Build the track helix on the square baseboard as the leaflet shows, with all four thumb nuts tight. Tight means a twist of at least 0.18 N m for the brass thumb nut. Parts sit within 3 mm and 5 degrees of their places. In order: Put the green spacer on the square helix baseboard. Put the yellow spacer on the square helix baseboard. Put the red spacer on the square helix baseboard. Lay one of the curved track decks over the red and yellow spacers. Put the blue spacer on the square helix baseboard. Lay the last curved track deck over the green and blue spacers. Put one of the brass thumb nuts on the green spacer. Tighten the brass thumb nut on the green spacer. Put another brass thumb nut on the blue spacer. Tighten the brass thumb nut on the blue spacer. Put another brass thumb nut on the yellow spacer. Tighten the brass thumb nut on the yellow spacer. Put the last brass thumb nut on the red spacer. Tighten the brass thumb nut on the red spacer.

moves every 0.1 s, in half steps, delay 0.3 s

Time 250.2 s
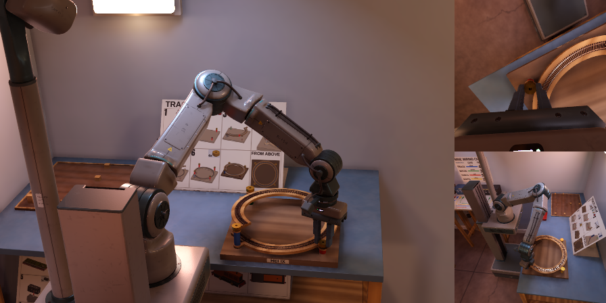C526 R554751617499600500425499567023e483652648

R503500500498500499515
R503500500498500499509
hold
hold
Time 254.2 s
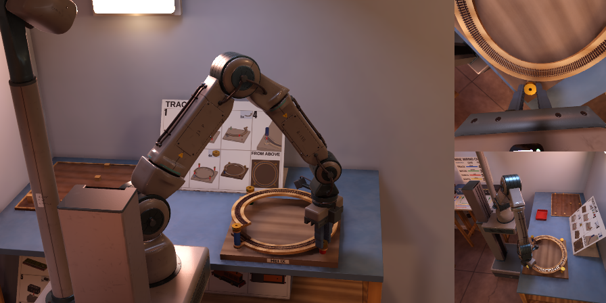C526 R554751617500600500571500570023e500624606

R500500500500606500500
R500500500500606500500e482512545
R500500500498606499500
R500500500498604499500
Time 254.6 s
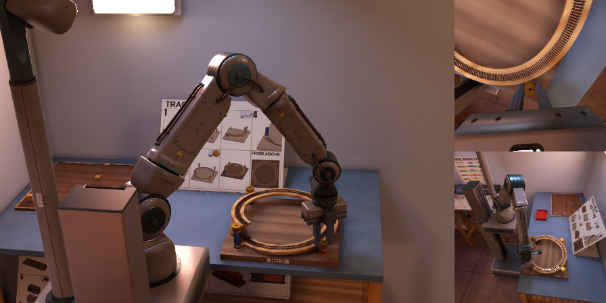C526 R554751617500600501600500509023e497625612

R500500500500606500500
R500500500500606500500
R500500500500606500500
R500500500500606500500e485524542
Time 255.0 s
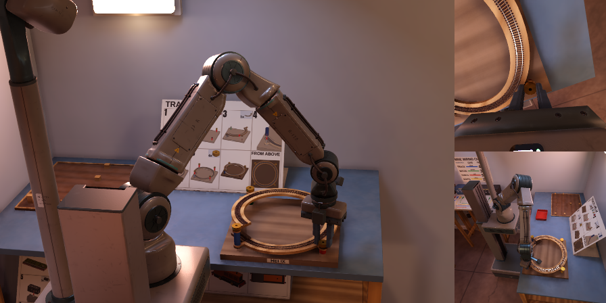C526 R554751617501600500577500436023e493629621

R500500500497604500500
R500500500497604500500
R500500500500606500500
R500500500500606500500
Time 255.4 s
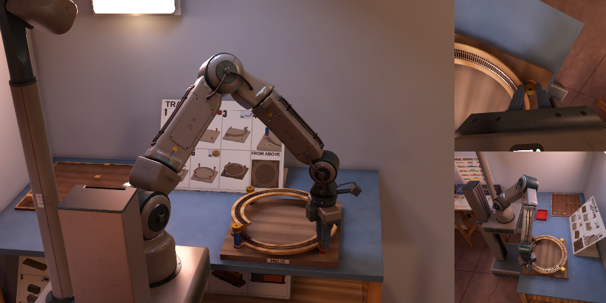C526 R554751617500600500509500400023e490633629

R500500500498606499500e486530538
R500500500498606499500
R500500500498606499500
R500498500500606500500e488532532
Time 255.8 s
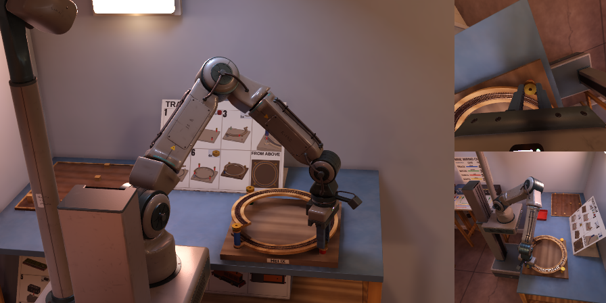C526 R554751617500600500436500423023e487639637

R500498500500606500500
R500498500500606500500
R500498500500604500500
R500498500499604502500e492534525
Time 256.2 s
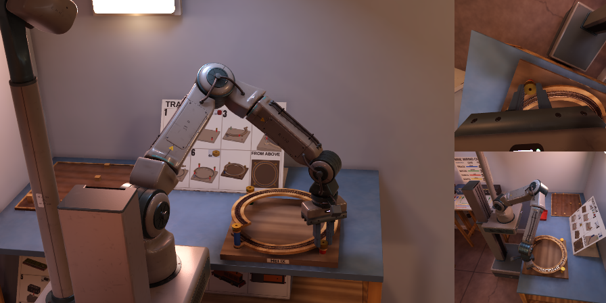C526 R554751617500600500400500491023e485645643

R500498500499598502500
R500498500498564499500
hold
hold
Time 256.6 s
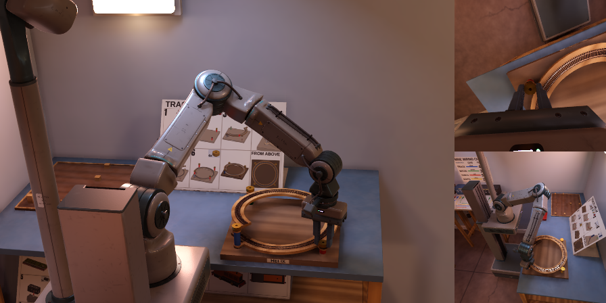C526 R554751617499600500422499562023e483652648

R500498500500500500500
hold
R500498500500500500515
R500498500500500500509
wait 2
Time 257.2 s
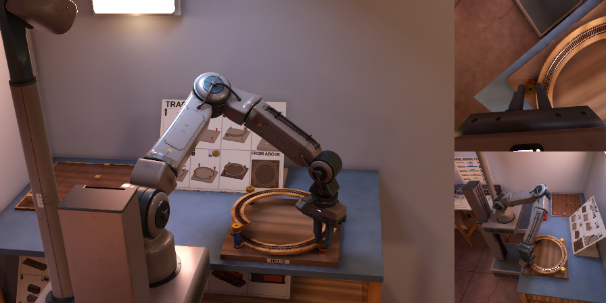C526 R554751617499600500429500570023e483652648

R500502500500492500500
R500502500500456500500
R500500500500418500500
R500498497500398500500e506474481
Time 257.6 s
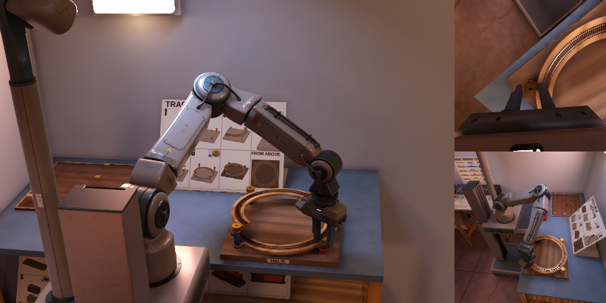C526 R554751617500600500428500570032e483652648

R498498499500394500500
R499500502500394500500
R500500500500394500500e510472477
R501500498500394500500
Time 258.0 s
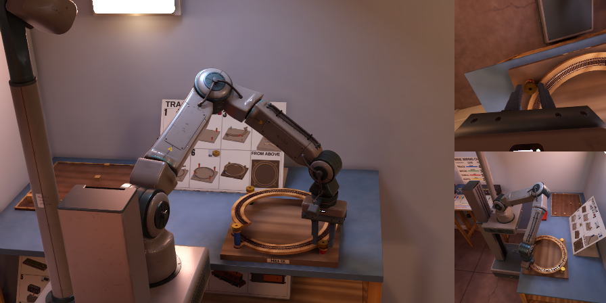C526 R554751617500600500401500517032e484647644

R500500500500394500500
R500500500500394500500
R500498500500396500500e511476469
R500500500502396501500
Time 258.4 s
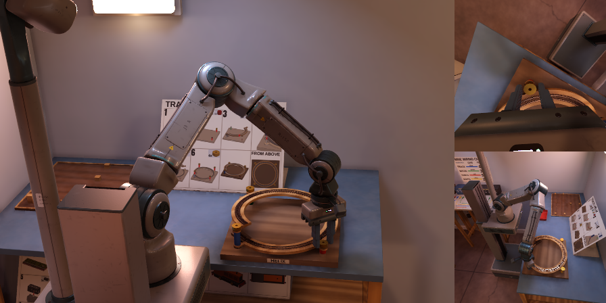C526 R554751617500600499418500442032e487640638

R500500500500394500500
R501498498500394500500
R500500500500394500500
R499500502500394500500e513482466
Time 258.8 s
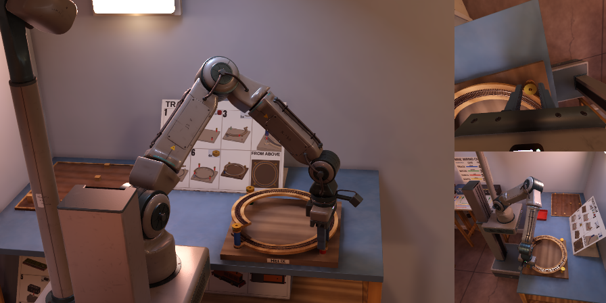C526 R554751617501600500483500401032e489634631

R500500500500394500500
R499500502500396500500
R500498500500396500500
R498500499500394500500
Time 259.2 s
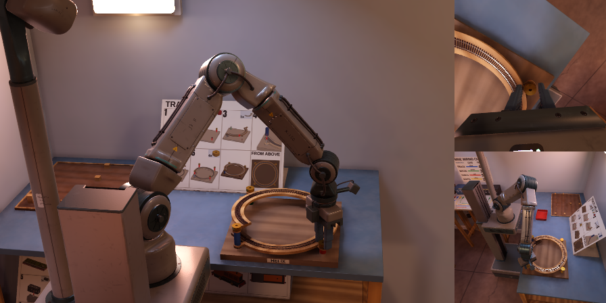C526 R554751617501600500558500418032e493630623

R500500500500394500500e515488465
R500500500502394501500
R500498500502394501500
R500500500500396500500
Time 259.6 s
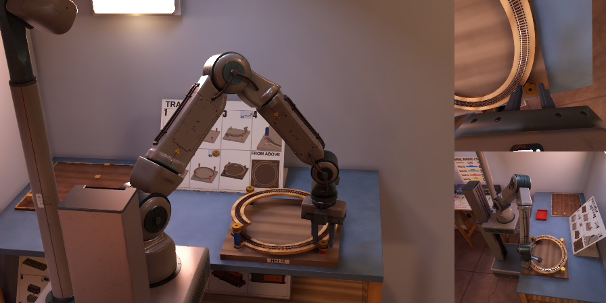C526 R554751617501600501599499483032e496626614

R500500500500402500500
R499500502500438500500
hold
R500500500500498500500
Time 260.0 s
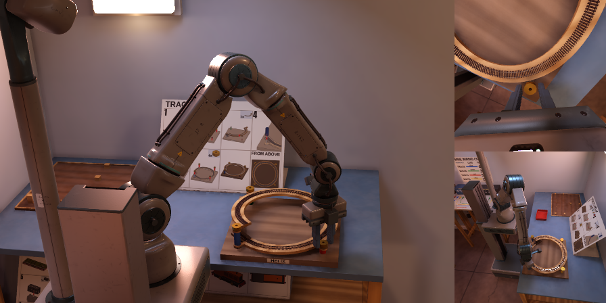C526 R554751617500600501582500557032e499625606

R500500500500500500486
hold
hold
hold
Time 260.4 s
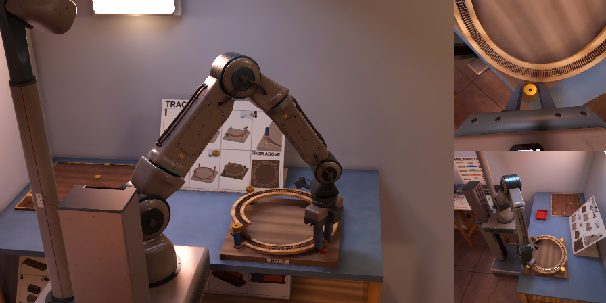C526 R554751617500600501570500571032e500624605

R500500500500508500500
R500500500500544500500e492502522
R500500500500584500500
R500500500500602500500
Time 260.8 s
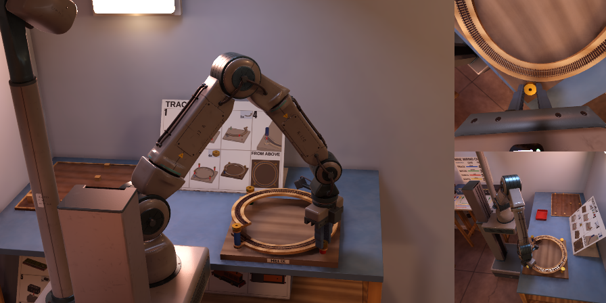C526 R554751617500600501571500570023e500624605

R500500500498604499500
R500500500498606499500
R500500500498606499500e482514545
R500500500500606500500
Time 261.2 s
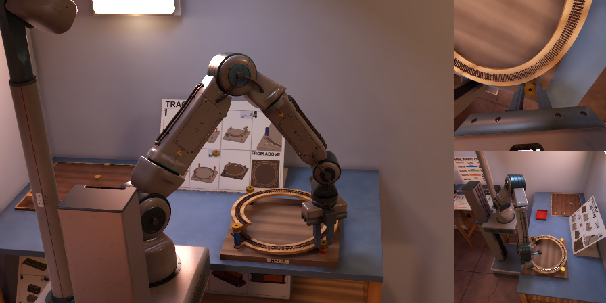C526 R554751617500600501600500509023e497626613

R500500500500606500500
R500500500499606502500
R500500500499604502500e483522544
R500498500498604499500
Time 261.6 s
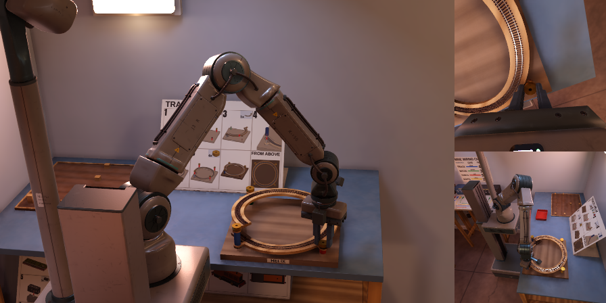C526 R554751617501600501576500436023e494629621

R500498500498606499500
R500498500498606499500
R500498500500606500500e486530541
R500498500500606500500
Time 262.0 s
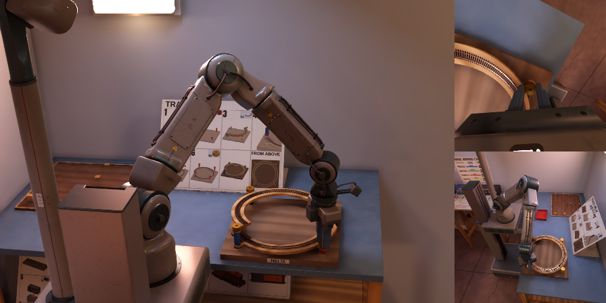C526 R554751617501600500509500400023e490633629

R500498500497606500500
R500498500499604502500
R500498500500604500500
R500498500498606499500e487532531
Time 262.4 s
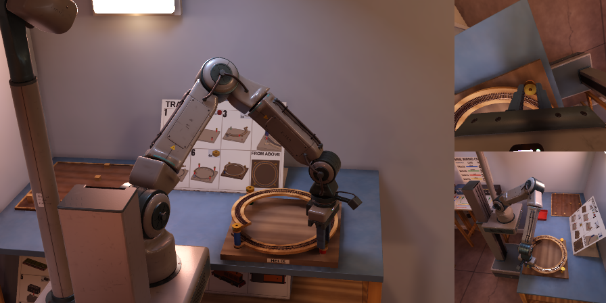C526 R554751617500600500436500423023e487639637

R500498500498606499500
R500498500500606500500
R500498500500606500500e491532526
R500498500500606500500
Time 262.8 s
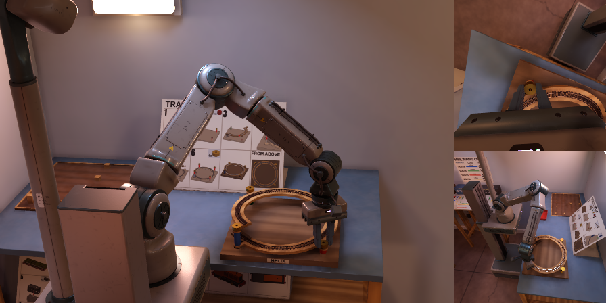C526 R554751617500600500400500491023e485646643

R500498500498598499500
R500498500498562499500
R500498500500524500500
hold
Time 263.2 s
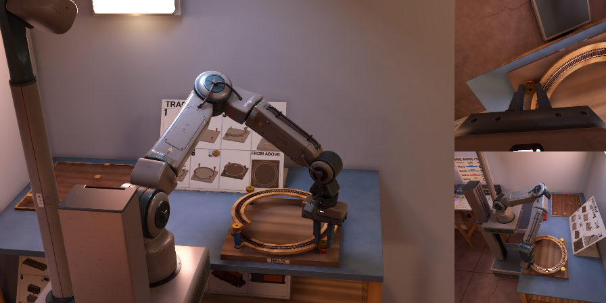C526 R554751617499600500422500562023e483652648

hold
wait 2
R500498500500498500514
R500498500500500500509
hold
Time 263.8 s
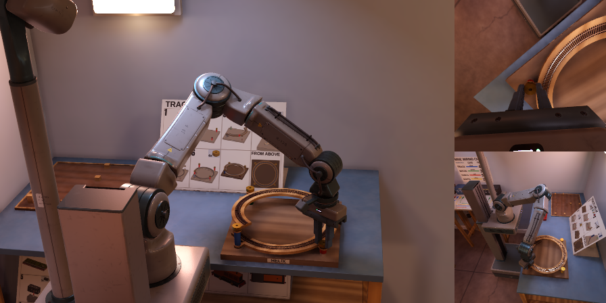C526 R554752617499600500429500570023e483652648

hold
R498500499500474500500
R498500499500430500500e502486491
R500500500500398500500
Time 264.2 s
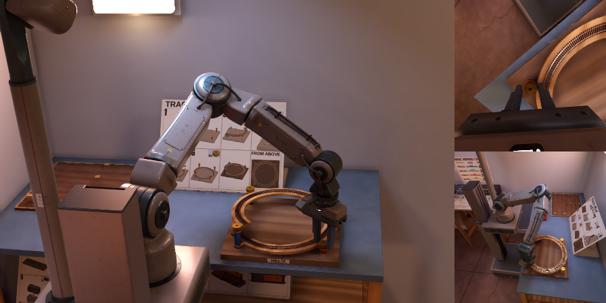C526 R554751617500600500429500570032e483652648

R500502500500388500500
R500500500500388500500
R498498499500388500500e508472475
R500498500500386500500
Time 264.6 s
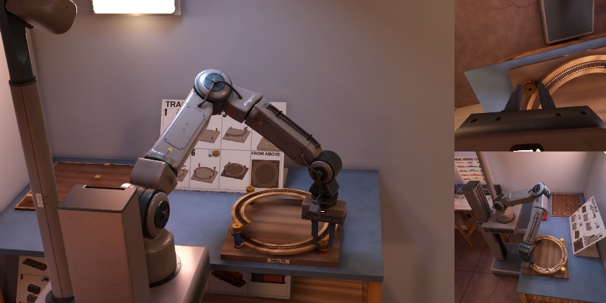C526 R554751617500600500401500513032e484647645

R500500500500386500500
R501500498500388500500
R500500500500388500500e513474469
R499500502500386500500
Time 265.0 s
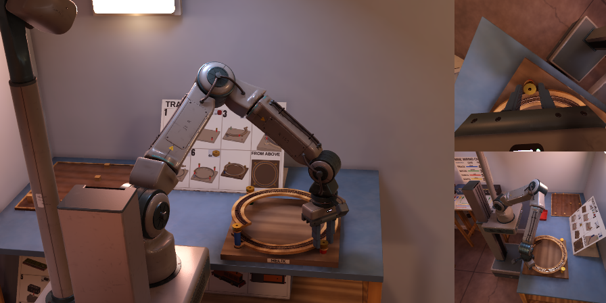C526 R554751617501600499424500435032e486641639

R500500500500386500500
R501498498500388500500
R500500500499388502500e514478462
R497500500499388502500
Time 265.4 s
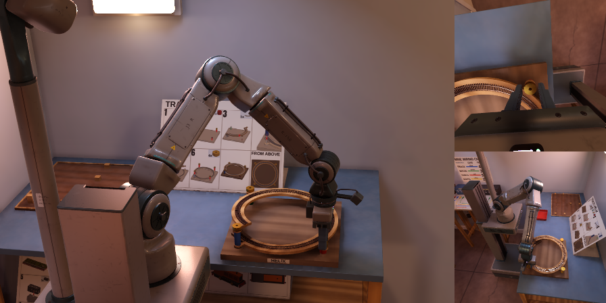C526 R554751617501600500498500400032e490634631

R499500502502388501500e514480462
R501498498502386501500
R500500500500386500500
R500500500500388500500
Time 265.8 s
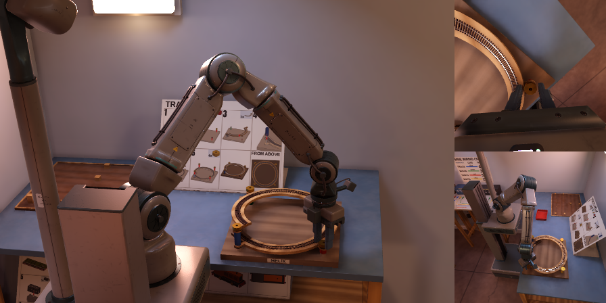C526 R554751617501600500573500431032e493630623

R498500499502388501500
R500500500502388501500e514488462
R500498500500388500500
R499500502500388500500
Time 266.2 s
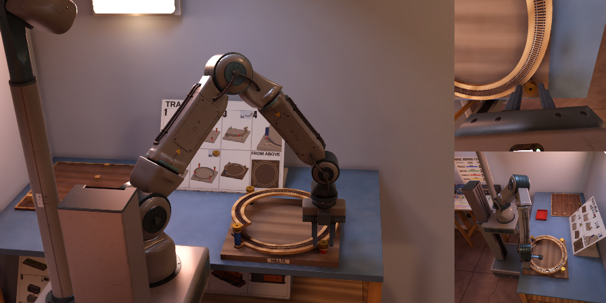C526 R554751617500600500600500508032e497626613

R500500500502388501500
R501500498502388501500
R500500500503388500500
R499500502501412498500
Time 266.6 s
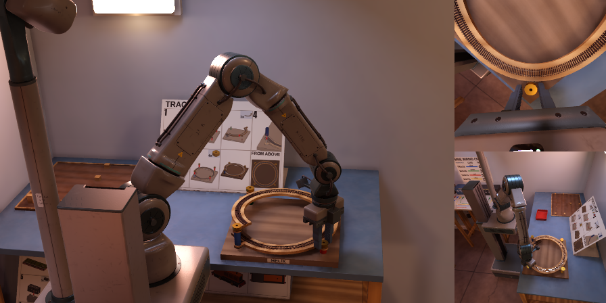C526 R554751617499600500561500579032e500625605

R500498500500456500500
Re505500488
hold
R500500497500502500486
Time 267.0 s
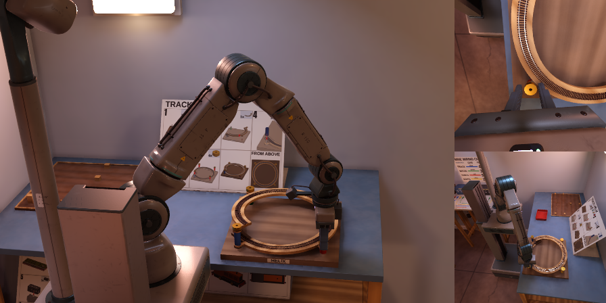C526 R554751617500600500504500600032e503624598

hold
hold
hold
R497502500500526500500
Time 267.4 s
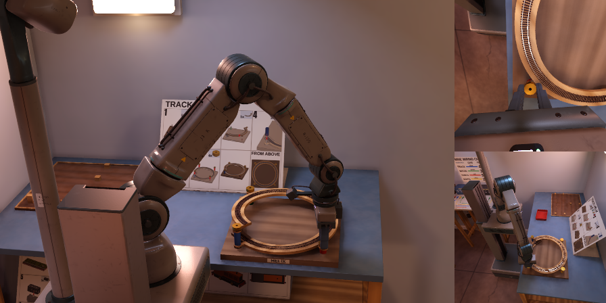C526 R555751617499600500504500600023e503624597

R497502500500570500500
R497502500500602500500
R497502500500612500500
R500502500500614500500e482506545
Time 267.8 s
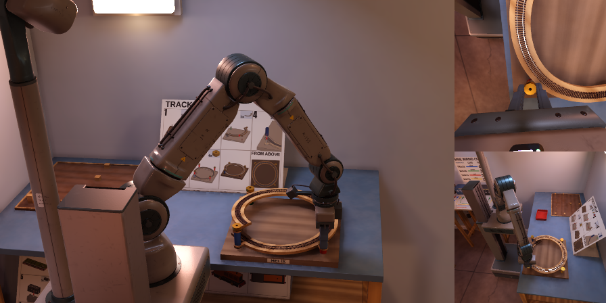C526 R555751617500600500527500596023e502624599

R500502500498614499500
R500502500497614500500
R500502500499614502500
R500502500500614500500
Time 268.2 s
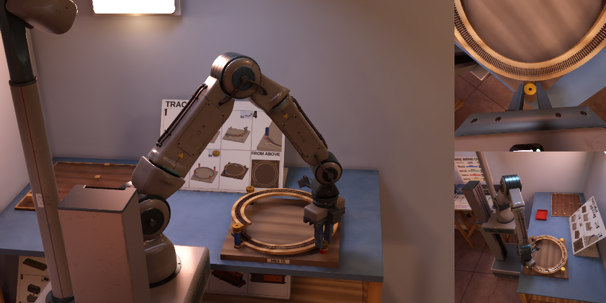C526 R554751617500600501589499545023e499625608

R500502500500614500500
R500500500500616500500
R500500500499616502500e482520551
R500500500499614502500
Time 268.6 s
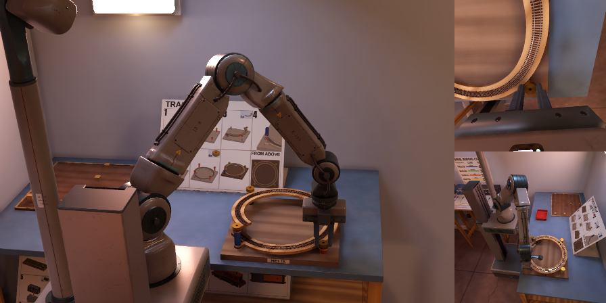C526 R554751617501600501594500465023e496627616

R500500500498612499500
R500500500498612499500
R500500500497614500500
R500500500497614500500e483532547
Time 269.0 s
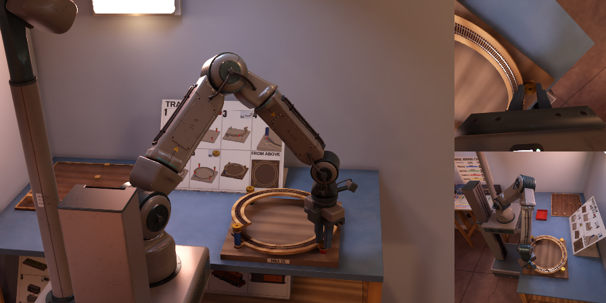C526 R554751617501600500535500406023e492631625

R500500500498612499500
R500500500498612499500
R500500500500612500500e487534539
R502500501500612500500
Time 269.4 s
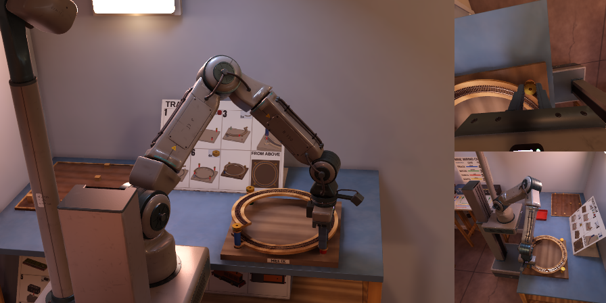C526 R554751617500600499454500411023e488637634

R502500501500614500500
R502500501500614500500
R502500501498612499500e488534529
R502500501497612500500
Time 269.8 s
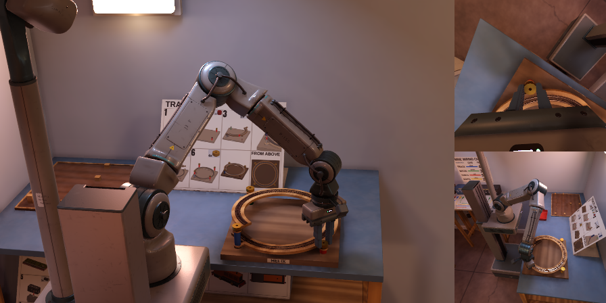C526 R554751617500600500403500475023e486643641

R500500500500614500500
R500500500500588500500e493524518
R500500500500544500500
hold
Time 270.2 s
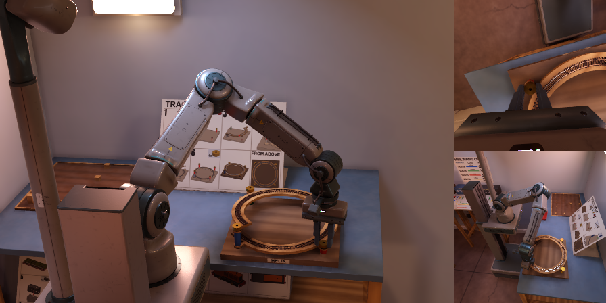C526 R554751617499600500417500555023e484650647

hold
R500500500500498500515
R500500500500498500509
R500500500500492500500
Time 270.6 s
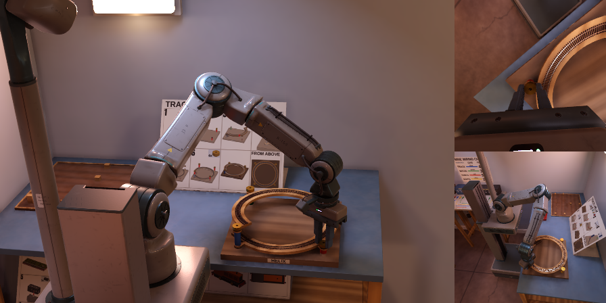C526 R554752617499600500429499570023e483652648

R500500500500456500500
R498500499500418500500
R498500499500398500500e506474481
R500500500500394500500
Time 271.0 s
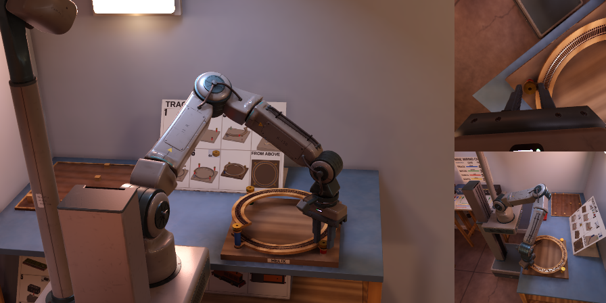C526 R555752618499600500420499560032e484651647

R500500500500394500500
R500500500500394500500e508472475
R498498499502394501500
R500500500502394501500
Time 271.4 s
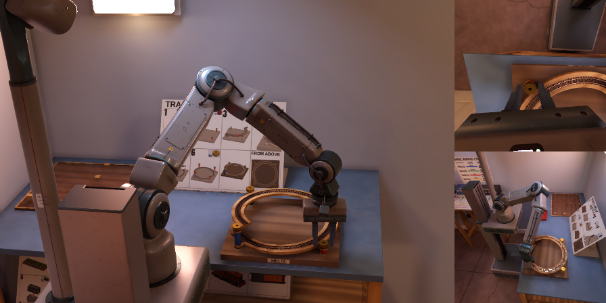C526 R554752618500600499401500487032e485644642

R501500498500394500500e512472471
R500500500500394500500
R499500502500394500500
R500500500502394501500e512476465
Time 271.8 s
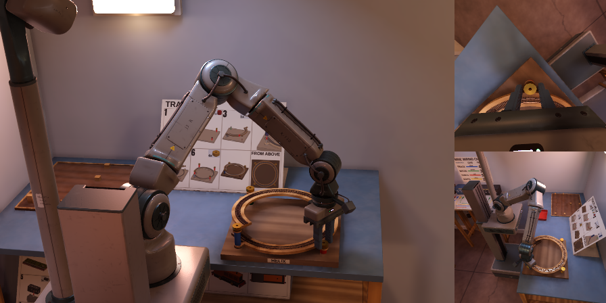C526 R555752617500600499439500421032e488638636

R498498499502394501500
R500498500500394500500
R500498500500394500500
R500500500500394500500
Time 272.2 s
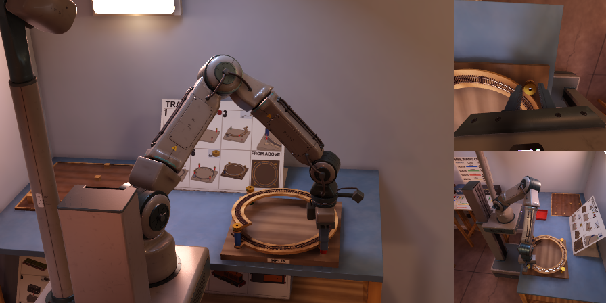C526 R554752617500600500513500401032e491633628

R500500500500394500500e515484465
R498500499502394501500
R500500500502394501500
R500500500500396500500
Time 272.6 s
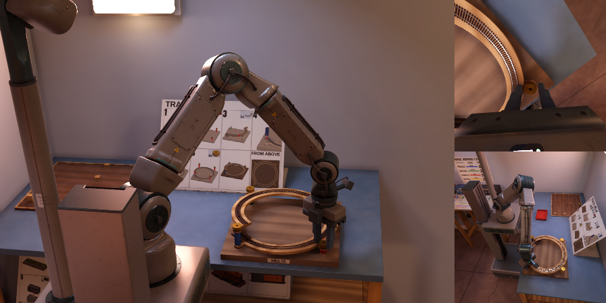C526 R554752617501600500580499440032e494628620

R500500500500396500500
R499500502500394500500e512492465
R500500500503394500500
R498500499502394501500
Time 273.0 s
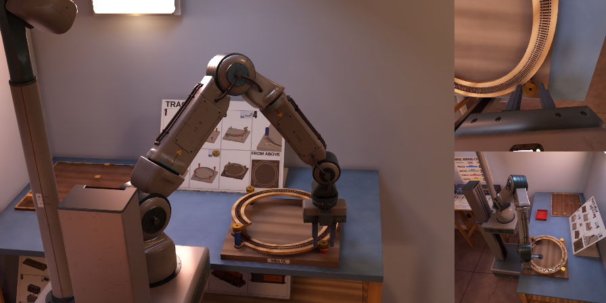C526 R554752617500600500599500513032e498626611

R498498499500394500500
R500498500500394500500e512496471
R500500500502394501500
R500502500502402501500e518498455
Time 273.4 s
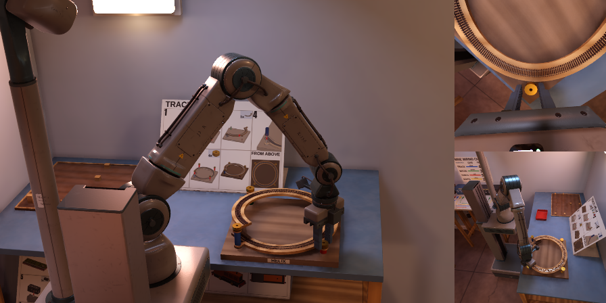C526 R554752617500600500560500580032e501624603

R500500500500438500500
hold
R499500502
R500500500500502500486
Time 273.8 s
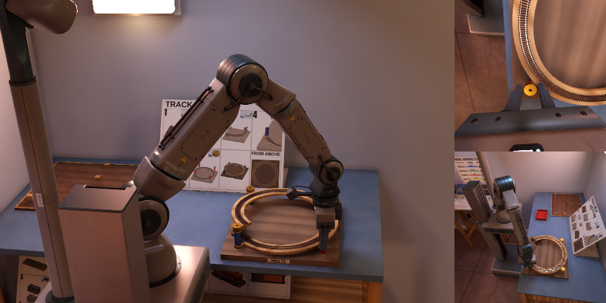C526 R554752617499600500499500600032e504624596

hold
R500500500
hold
R500500500500508500500
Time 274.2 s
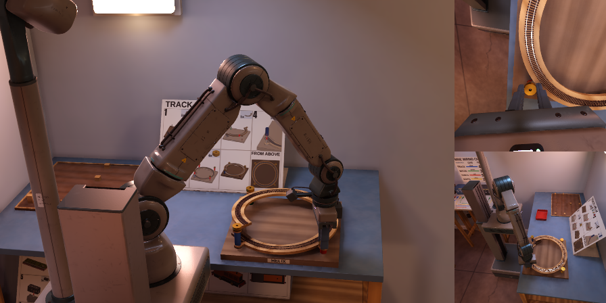C526 R554751617499600500498500600023e504624596

R500500500500544500500
R500500500500582500500
R500500500500602500500
R498500499498606499500
R498500499498606499500
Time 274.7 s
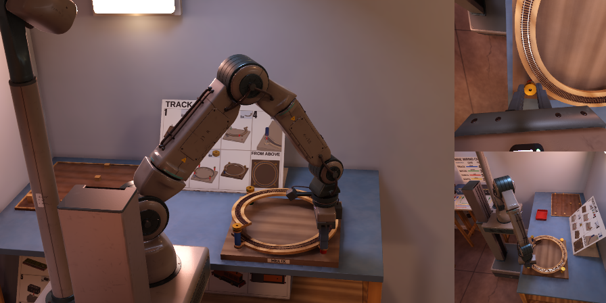C526 R554752617499600500519500598023e503624599

R498500499498606499500
R498500499500606500500
R498500499500606500500
R498500499499606502500e482510545
